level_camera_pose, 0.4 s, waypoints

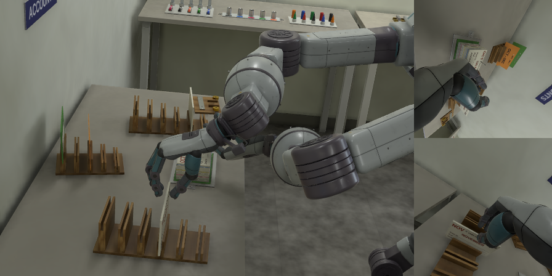R -30 753 1317, -21 98 1, -98 -21 5, 15, tips 22 40 153, 33 75 154, 9 76 155. L 84 757 1722, -66 -43 62, 56 -83 2, 22, tips 21 -37 153, 30 -79 154, 6 -79 154. Base. Camera 907, 4 42 91, 100 -8 0
R493688579479598501402479505015t500500500i500500500m500500500 L521689680434457562556417502022t500500500i500500500m500500500 B500500500

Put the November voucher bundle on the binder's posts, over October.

R493697579479598500402479505015 L521689681437454563561421502022t499500500i500499500
